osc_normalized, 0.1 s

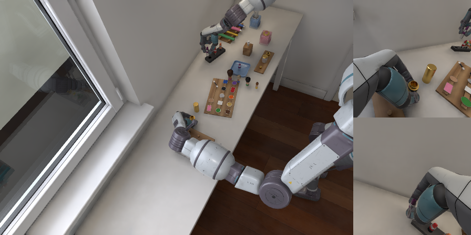R 789 -156 126, 4 33 -94, 100 -10 1, 2, tips 21 42 153, 24 73 155, 9 55 80. L 723 229 20, -26 -61 -75, -92 38 1, 10, tips 22 -36 153, 23 -78 155, 9 -55 79. Base. Camera 308 856 1275, 33 -41 -85, -89 -43 -14

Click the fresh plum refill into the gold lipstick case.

[-0.030, 0.130, 0.042, 0.000, 0.000, 0.000, 1.00, 0.000, 0.000, 0.000, 0.000, 0.000, 0.000, 0.000, 0.006, -0.005, 0.000, 0.000, 0.000, 0.000, 0.000, 0.000, 1.00, 0.000, 0.000, 0.000, 0.000, 0.000, 0.000, 0.000, 0.000, 0.000, 0.000, 0.000, 0.000]
